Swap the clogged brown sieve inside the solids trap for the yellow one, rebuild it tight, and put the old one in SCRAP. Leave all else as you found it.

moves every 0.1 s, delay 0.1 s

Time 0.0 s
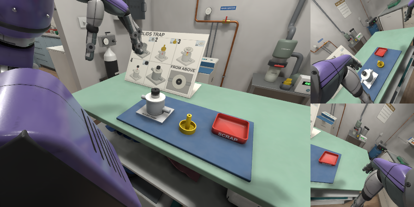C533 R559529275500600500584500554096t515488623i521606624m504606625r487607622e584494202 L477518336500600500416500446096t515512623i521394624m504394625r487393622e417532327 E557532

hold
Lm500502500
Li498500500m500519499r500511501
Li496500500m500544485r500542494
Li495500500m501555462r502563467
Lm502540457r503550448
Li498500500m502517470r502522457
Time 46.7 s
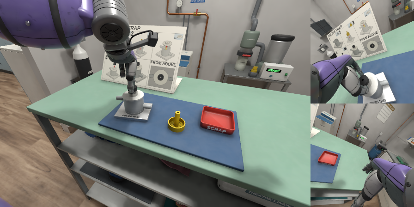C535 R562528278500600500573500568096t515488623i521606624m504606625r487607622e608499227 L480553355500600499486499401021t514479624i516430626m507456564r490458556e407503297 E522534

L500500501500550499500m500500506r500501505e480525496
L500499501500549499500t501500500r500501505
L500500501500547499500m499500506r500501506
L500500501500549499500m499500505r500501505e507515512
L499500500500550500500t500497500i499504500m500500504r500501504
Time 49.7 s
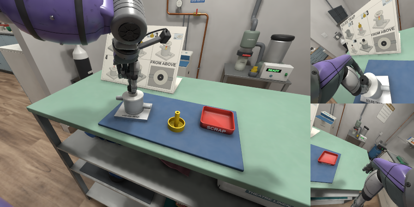C535 R562528278500600500573500568096t515488623i521606624m504606625r487607622e608499227 L480553356500600499519499402018t514477624i515431626m506457565r490459557e413498299 E522534

L500500500500555500500m500500506r500501506
L499500500501553499500t501501500m500500506
L499500500500552499500m500500506r500501505
L500500501500551499500e493521504
L501500501500550499500r500500503
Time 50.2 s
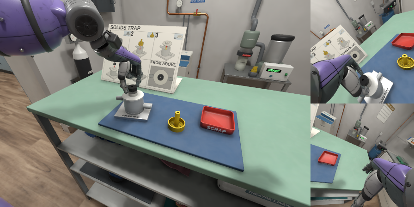C535 R562528278500600500573500568096t515488623i521606624m504606625r487607622e608499227 L480553355499600500430499429023t515480624i515426626m506457572r490460564e402510297 E522534

L500501501500549500500i500502499m500500501e511515515
L500500500500551500500t500495500i500507499
L500500500500556500500i500506500
L501499500500544499500t500495500
L501500500500522499500t500496500i500499500
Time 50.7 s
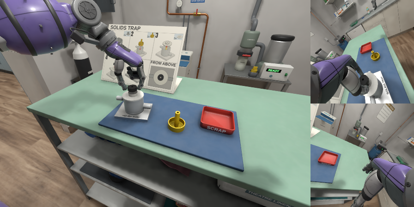C535 R562528278500600500573500568096t515488623i521606624m504606625r487607622e608499227 L480553356500600500401500513017t515475624i515431626m506457574r490460566e413515306 E522534

Lt500501500i500501500
Lt500496499i500506499r500500499
Lt500492498i501511498m500500497r500500497
L500501500500485501500t501489498i502512497
L499500500500463501500i501511497m500500497r500500497
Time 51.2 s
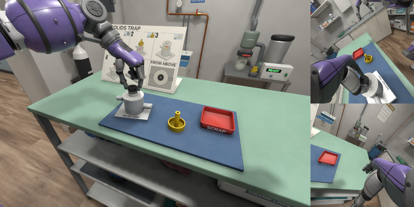C535 R562528278500600500573500568096t515488623i521606624m504606625r487607622e608499227 L480553356500600500402500521014t515474624i515434625m507457572r490460564e412515306 E522534

L499500500500450500500t501488497m500500497r500500497
L499500500501449499500i501511497m500500497r500500497
L500500500501450499500m500500497r500500497
L500500500500450500500m500500497r500499497
L500500500499450500500
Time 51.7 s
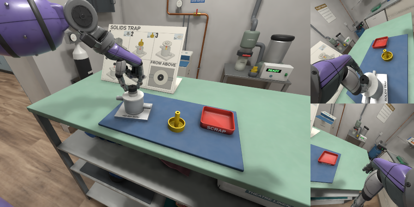C535 R562528278500600500573500568096t515488623i521606624m504606625r487607622e608499227 L480553356500600500421500438013t515473624i516434625m507457567r490460560e402509296 E522534

L500500500500450500500m500500497r500499498e511481500
L500500500500448500500
L501500500500447500500m500499498r500499498
L500500501500444500500
L500500501500443500500e549475514
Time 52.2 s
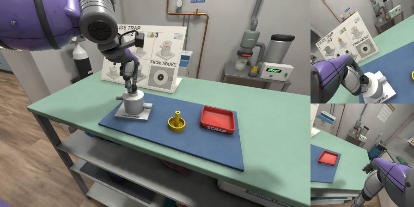C535 R562528278500600500573500568096t515488623i521606624m504606625r487607622e608499227 L480553355500600499502499400013t514473624i516434625m507456564r490458556e414496298 E522534

L500500501500443500500t503491498i501510498m500499499r500499500e550486517
L501500500500460501500t501496499i500504499
Lt500499500i500499500m500501500r500501500
L501500500500514500500t500501500i500498500m500501501r500501500
L500500500500540499500i500498500
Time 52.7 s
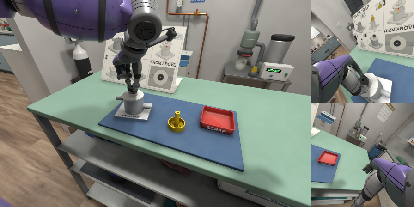C535 R562528278500600500573500568096t515488623i521606624m504606625r487607622e608499227 L480553356500600500561500421016t513475624i515433625m507456563r490458556e426492302 E522534

L499500500499554499500t500502500i500498500
L499501500499557500500t500503500i500496500e451529488
L500500500500555500500t500503500
L500500500500553499500i500497500m500500503r500501503
L500500500500552499500m500500506r500501505
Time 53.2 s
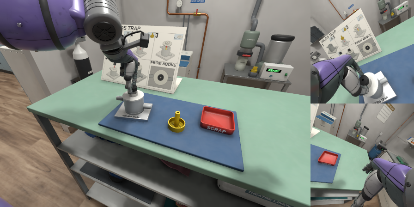C535 R562528278500600500573500568096t515488623i521606624m504606625r487607622e608499227 L480553355499600499471499404022t514479624i515428625m507456564r490458556e404505296 E522534

L500500501500550499500m500501507r500502506
L500500501500549499500t501500500m500500506r500501506e497520506
L500500501500549499500m500500504r500500505
L499500501500551499500t501497500i500503500m500500503
L500499500500554499500t500495500i500505500
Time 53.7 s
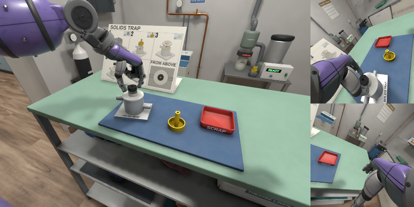C535 R562528278500600500573500568096t515488623i521606624m504606625r487607622e608499227 L480553356499600500407499464023t515479624i515427625m507457573r490460565e405513300 E522534

L501500500500552500500
L501500500501534500500t500496500i499500500
Lt500496500i500499500
L499500500500500500500t500499500i500503500
L500501500500494500500t500496499i501508499m500500499r500500499e495503498
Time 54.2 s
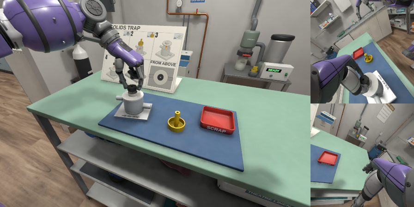C535 R562528278500600500573500568096t515488623i521606624m504606625r487607622e608499227 L480553356500600500403500523016t515474624i515430626m507457574r490460566e414514307 E522534

L501501500500477500500t500492498i501512498m500500497r500500497
L500500500500460500500t501490497i501511497
L499500500500453500500t501487497i501510497m500500497r500500497
L499500500500451500500t502488497i501511497m500500497r500500497e478495481
L500500500500450500500m500500497
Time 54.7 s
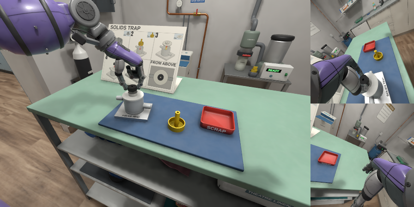C535 R562528278500600500573500568096t515488623i521606624m504606625r487607622e608499227 L480553356499600500406499466013t515473624i515433625m507457570r490459562e403513299 E522534

L500500500500453499500t501491498i501508498
L500499500500470499500t500497500i500503500m500500501r500500501
L500500500500490499500t500501500i500499500m500500502
L500500500500517500500i500499500
L500500500500538501500t501501500i501498500
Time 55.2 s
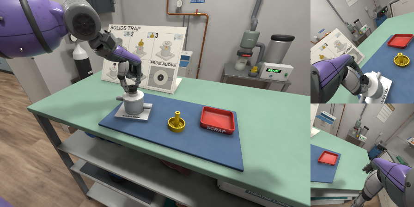C535 R562528278500600500573500568096t515488623i521606624m504606625r487607622e608499227 L480553356500600500434500425015t514474624i515432625m507457570r490459562e401510296 E522534

L500500501500548500500t500502500i500498500
L500500501500551500500t500499500i500502500m499500504r500500504e517511518
L500500501500551500500t501494499i501507499m499500503
L500500500500550500500t501489498i501512498m500499499r500499500
L501500500500534499500t501489498i501512497m500500497r500500497
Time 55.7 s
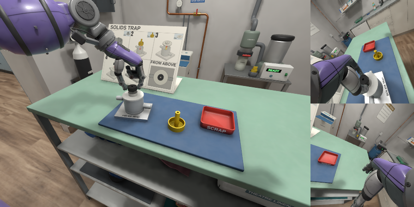C535 R562528278500600500573500568096t515488623i521606624m504606625r487607622e608499227 L480553356500600500400500502014t515473624i515432626m506457573r490460565e411514305 E522534

Lm500500497r500500497
L500500499t500489497i502511497m500500497r500500497
Lm500500497r500500497
L500500500500498500500m500500497
L500500500500480500500m500500497r500499497
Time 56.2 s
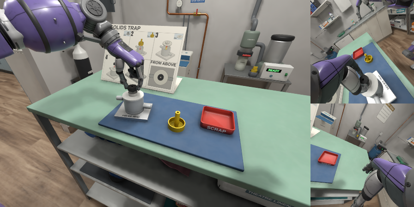C535 R562528278500600500573500568096t515488623i521606624m504606625r487607622e608499227 L480553356500600500403500522013t515473624i515433625m506457567r490459560e414514307 E522534

L499500500500458501500
L499500499500449500500m500499497r500499498
L500500500501449499500
L500500500500451500500r499499498
L500500500500451500500
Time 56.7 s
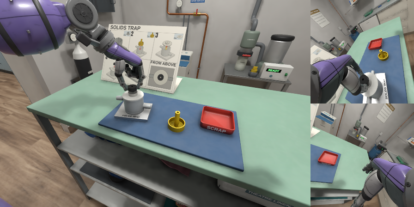C535 R562528278500600500573500568096t515488623i521606624m504606625r487607622e608499227 L480553356500600500413500450014t514473624i516433625m506456563r490458557e402510297 E522534

L501500500500450500500e504482495
L501499500500450499500
L500500500500449500500
L500500500500446500500
L501499501500446500500e542473512
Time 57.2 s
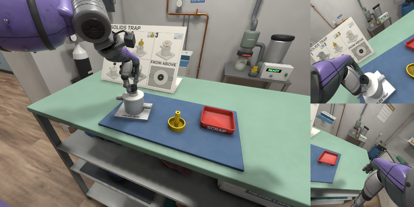C535 R562528278500600500573500568096t515488623i521606624m504606625r487607622e608499227 L480553355500600499487499401014t514473624i516433625m506456563r489457555e411497297 E522534

L501499501500455501500
L501500501500465501500t503489498m500499499
L500500500500473501500e524495509
L500500500500482500500
L501500501499490500500
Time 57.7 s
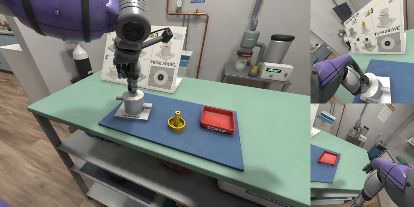C535 R562528278500600500573500568096t515488623i521606624m504606625r487607622e608499227 L480553356500600501552500414014t515474624i516434625m506455562r489457555e425492302 E522534

L501498501
hold
Lt503487497i501509498
hold
hold
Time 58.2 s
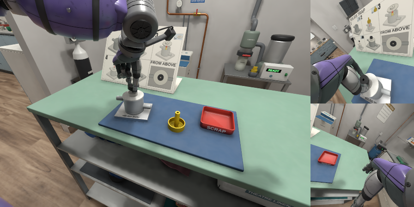C535 R562528278500600500573500568096t515488623i521606624m504606625r487607622e608499227 L480552356500600500556500417014t515473624i515434625m506455562r489457555e427492302 E522534

L501492499500501500500
L502484496500504500500
L507486489500511500500
L511495481500518500500t500489497i501511497
L514504476500523500500
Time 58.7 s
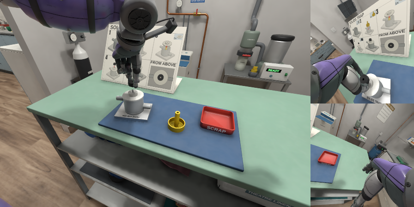C535 R562528278500600500573500568096t515488623i521606624m504606625r487607622e608499227 L482548352500600500547500412014t517473624i515433625m506455562r489457555e424490299 E522534

L515511475500526500500
L515514475500526500500
L515515474500526500500e484512500
L515519474499526499500
L514525476499524499500
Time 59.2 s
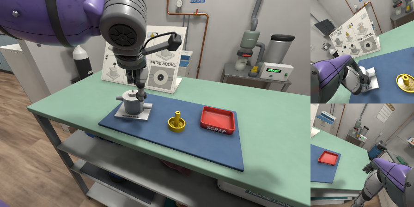C535 R562528278500600500573500568096t515488623i521606624m504606625r487607622e608499227 L490554339500600501502501400014t516473624i515433625m506455562r489457555e416495299 E522534

L511531482500519500500
L508535487500513500500
L504530494499506500500
L501520499t499489497
L500511500
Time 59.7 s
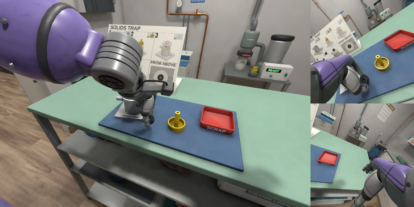C535 R562528278500600500573500568096t515488623i521606624m504606625r487607622e608499227 L494569332500600500476500403014t516473624i515433625m506455562r489457555e416500302 E522534

hold
hold
hold
L500505500
L500510500
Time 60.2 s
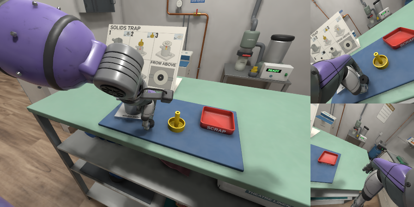C535 R562528278500600500573500568096t515488623i521606624m504606625r487607622e608499227 L494572332500600500477500403014t514473624i515433625m506455562r489457555e416501302 E522534

L500511500
L500508500t501491498i502508498
L500505500t500497499i500503499
Lt500501500i500499500
Lt500502500
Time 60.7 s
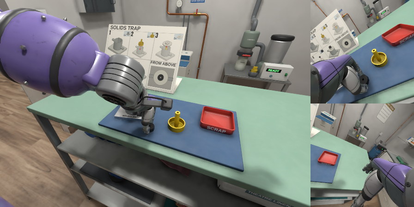C535 R562528278500600500573500568096t515488623i521606624m504606625r487607622e608499227 L494575332500600500477500403016t514474624i515432625m506455562r489457555e417502304 E522534

Lt500502500i500498500
Lt500502500i500498500
Lt500505500i500495500m500501502r500501502
Lm500502506r500501505
Lm500502507r501503506
L500498500t501502500m500501507r501502506
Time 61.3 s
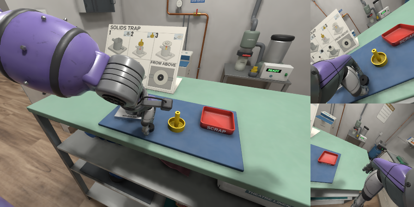C535 R562528278500600500573500568096t515488623i521606624m504606625r487607622e608499227 L494575332500600500477500403023t514479624i515427625m506456566r489458559e417502304 E522534

L500490500i500499500m500500506r500501505
L499479501r500500504
L498465503500503500500e488493489
L495456507500508500500t500502500i500498500m500500501
L491461515500517500500
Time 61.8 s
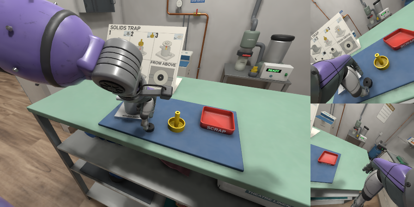C535 R562528278500600500573500568096t515488623i521606624m504606625r487607622e608499227 L494564333500600500474500404025t515480624i515425625m506457573r490460566e412499299 E522534

L487472522500525500500
L485483526500528500500
L484488526500529500500
L484491526501530500500
L485492525501529500500
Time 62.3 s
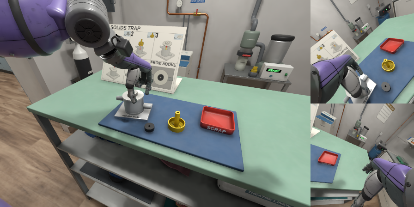C535 R562528278500600500573500568096t515488623i521606624m504606625r487607622e608499227 L487552344500600499434499425027t515482624i515424625m506457574r490460566e402507295 E522534

L486493524501527500500
L487494522501525500500
L491500514500517500500
L495505509500510500500
L498504504500505500500
